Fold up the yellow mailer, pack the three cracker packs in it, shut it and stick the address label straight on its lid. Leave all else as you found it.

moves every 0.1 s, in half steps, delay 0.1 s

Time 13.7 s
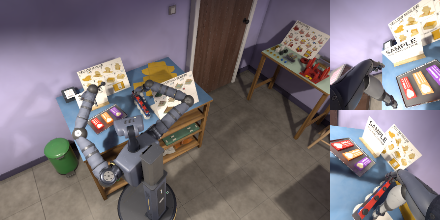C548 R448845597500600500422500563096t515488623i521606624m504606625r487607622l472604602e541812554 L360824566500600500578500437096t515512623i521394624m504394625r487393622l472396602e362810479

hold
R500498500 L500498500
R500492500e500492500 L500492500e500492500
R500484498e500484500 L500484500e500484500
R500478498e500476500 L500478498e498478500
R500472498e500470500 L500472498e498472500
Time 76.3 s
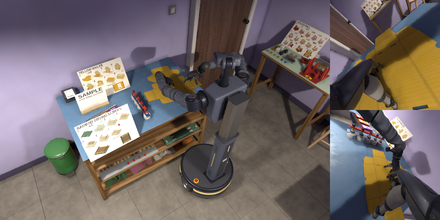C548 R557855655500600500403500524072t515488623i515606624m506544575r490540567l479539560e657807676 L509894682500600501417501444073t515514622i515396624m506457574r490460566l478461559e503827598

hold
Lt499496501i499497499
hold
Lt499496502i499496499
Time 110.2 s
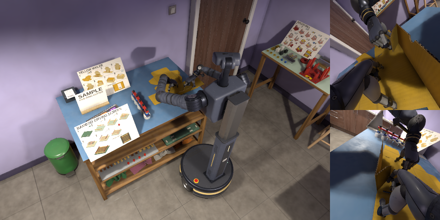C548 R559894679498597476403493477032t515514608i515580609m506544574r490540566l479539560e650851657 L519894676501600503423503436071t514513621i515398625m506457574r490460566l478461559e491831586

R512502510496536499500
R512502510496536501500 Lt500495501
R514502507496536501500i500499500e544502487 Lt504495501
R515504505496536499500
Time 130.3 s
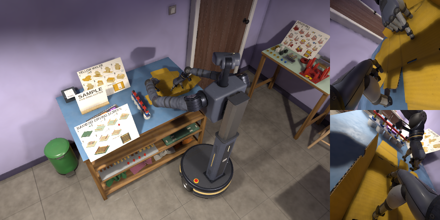C548 R529894677499600500404500471074t515486622i515607623m506544574r490540566l479539560e625842661 L475890683485592537438520424031t515485607i516420609m506457574r490460566l478461559e485833576

L526490517
Ri501500500 L528492519t506498499
Rt501515504 L528496519501500496500
Ri501499500 L528502519502498491500t507499500
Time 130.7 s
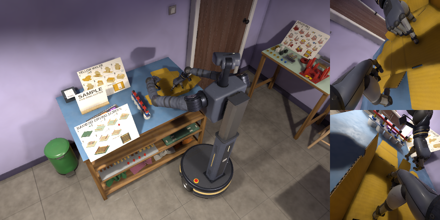C548 R529894677500600501404500472074t515487623i515607623m506544574r490540566l479539560e625842661 L478884684485592537438520424031t515484607i516420609m506457574r490460566l478461559e484831575

Rt501516504 L528508519504496489500
Ri501498500 L531512520505496487500
Ri501496501 L533518522507496484500
Rt502516504i502494502 L535520523509496482500t507500501
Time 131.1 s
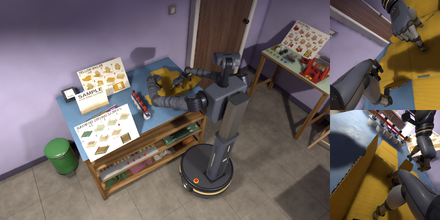C548 R529894677500600501404500472074t514487623i515608622m506544574r490540566l479539560e625842661 L481881686489591540442527423030t515484607i516420609m506457574r490460566l478461559e483831575

Ri502491503 L538524525510496482500
Ri502489504 L535530523512494481500t507504503
Rt503517504i502486504 L531534522512494481500t505507503
Ri501484505 L527518523516492480500t501505502
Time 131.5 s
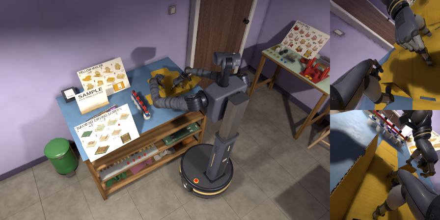C548 R529894677500600501404500472074t515487623i516608623m506544574r490540566l479539560e624842661 L490883690499588547448539424030t521484608i516420609m506457574r490460566l478461559e486835575

R506536499 L526512517517494482500t500503501e524534495
R506536499i500485504 L524518516515494483500t499502500e528536498
Rt501519505i501485504 L520524516513494485500t498501500e533538501
R506536501 L522532516508498490500t497500500e532530508
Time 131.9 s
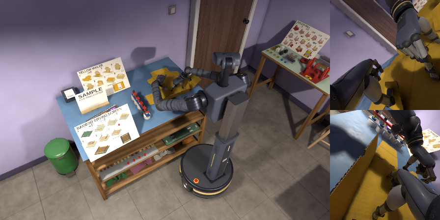C548 R528894677499600500404499471074t515486622i515606624m506544574r490540566l479539560e625842661 L496885694508582557458554427034t520488609i516420609m506457574r490460566l478461559e491843575

L517536513t496499500
Rt502520505 L508528511
L502516508t497498499
Rt502521505
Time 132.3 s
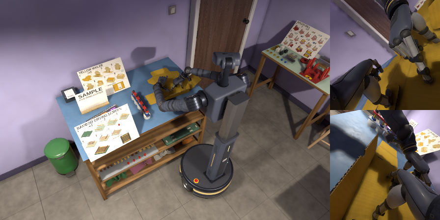C548 R528894677499600500404499471073t515486622i516605624m506544574r490540566l479539560e625842661 L499890696510580559460557429033t516487609i516420609m506457574r490460566l478461559e497848577

Ri501486503
hold
Rt501522505
hold
Lt500499500
hold
Rt502523505
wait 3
Ri500486504
Lt501501500
hold
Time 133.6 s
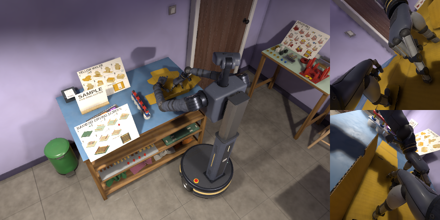C548 R528894677499600500404499471073t515487623i515606624m506544574r490540566l479539560e625842661 L499890696509580559460557428031t515485608i516420609m506457574r490460566l478461559e497848577

hold
L479466496495502505500
Ri501486503 L463428487490502510500
L457416478484500513500
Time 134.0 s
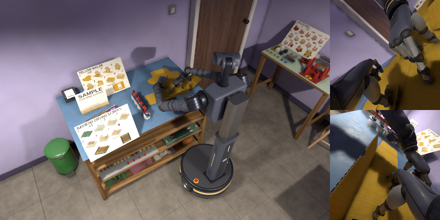C548 R529894677499600500404499471073t515487623i515605624m506544574r490540566l479539560e625842661 L498887695509581557458555428032t516486608i516420609m506457574r490460566l478461559e495846576

L468432472480498512500e427412474
L478454464483488506500e434414467
L486480454485478497500e444422456
Rt501523505 L493492448486474491500e457436458
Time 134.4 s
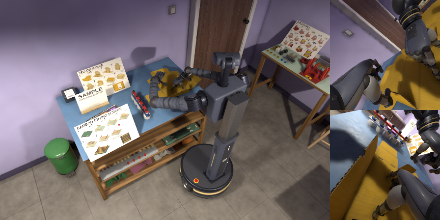C548 R528894677499600500404499471073t515487623i515606623m506544574r490540566l479539560e625842661 L491871686498589546459542419032t516486608i516420609m506457574r490460566l478461559e476824566

L496492450485474489500e472468455
L496492452485474489500e484500450
L493490448486472491500e489514447
L492488442484468491500e490508449
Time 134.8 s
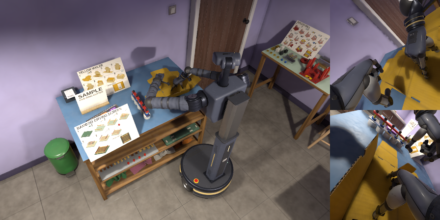C548 R528894677499600500404499471073t515487623i515605623m506544574r490540566l479539560e625842661 L490868673496593537479535409032t516486608i516420609m506457574r490460566l478461559e472822555

L490488441483466489500
L490488441483468489500
L490488441484468491500
L494490442484468491500
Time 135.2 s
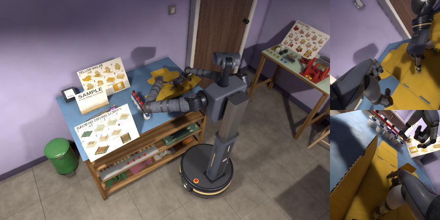C548 R528894677499600500404499471073t515487623i515605623m506544574r490540566l479539560e625842661 L489865660495596527501527404032t516486608i516420609m506457574r490460566l478461559e470822547

L503498446486466491500
L514506450490466492500
L525512454493466493500
L530518457495464495500
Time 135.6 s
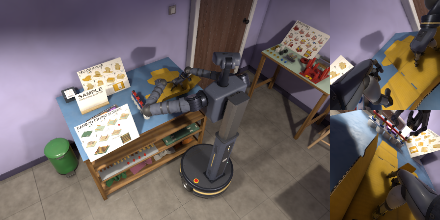C548 R528894677499600500404499471073t515487623i515605623m506544574r490540566l479539560e625842661 L491864645496598517530517406032t516486608i516420609m506457574r490460566l478461559e469822540

L532518459497464496500
L532518459497464496500
L532520459495464497500e509520514
L535520460495464497500
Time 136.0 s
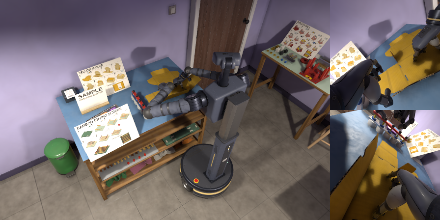C548 R529894677499600500404499471073t515487623i515605623m506544574r490540566l479539560e625842661 L498866636494599515552516416032t516486608i516420609m506457574r490460566l478461559e471826539

L535520460495464495500
L534520458495464495500
Rt502523504i502486504 L534520458495464497500
L531528463495468497500
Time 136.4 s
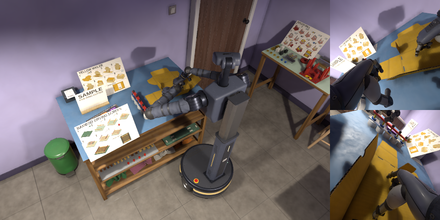C548 R528894677499600500404499471073t515487623i515605623m506544574r490540566l479539560e625842661 L506869625493599512576513436032t516486608i516420609m506457574r490460566l478461559e475834544

L518562480495480497500e518532507
L505594497e514530491
L498608502e517530484
L498598502e515528485
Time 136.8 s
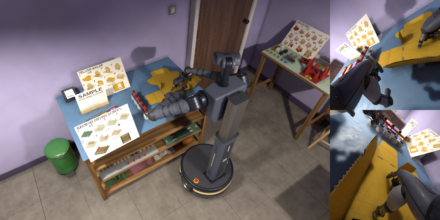C548 R529894677499600500404500471073t515487623i516606624m506544574r490540566l479539560e625842661 L510884620493599509583511446032t516486608i516420609m506457574r490460566l478461559e479841543

Rt501524505 L499558504
Ri500486504 L497520505
hold
Ri500486503
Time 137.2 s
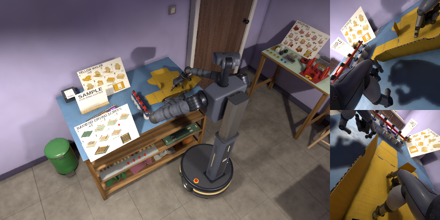C548 R529894677499600500404500471072t515487623i516605624m506544574r490540566l479539560e625842661 L510894620493599509583511446032t516486608i516420609m506457574r490460566l478461559e480843542

hold
Rt501523505
L495506507
L493506507
